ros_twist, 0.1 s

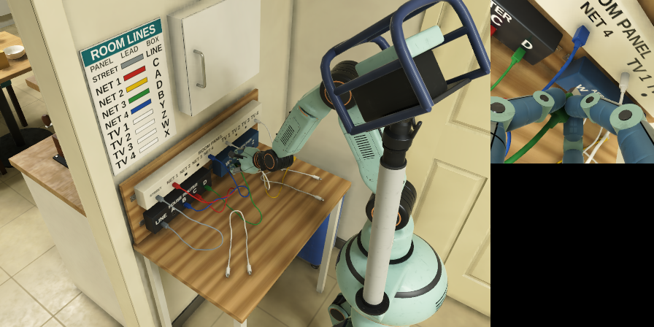R 545 9 229, 82 -15 -56, 3 -95 30, 5, tips 0 -15 146, 2 1 144, -12 8 146. Base. Camera -186 913 1200, 46 -61 -64, -80 -60 -1

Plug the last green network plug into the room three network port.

twist: {linear: {x: 0.088, y: 0.133, z: -0.014}, angular: {x: -0.19, y: 0.04, z: 0.67}}
gripper: {position: 0.000}
thumb: {thumb_x: 0.000, thumb_y: 0.000, thumb_z: 0.000}
index: {index_x: 0.000, index_y: 0.000, index_z: 0.000}
middle: {middle_x: 0.000, middle_y: 0.000, middle_z: 0.000}
cmd_vel: {linear: {x: 0.000, y: 0.000}, angular: {z: 0.00}}
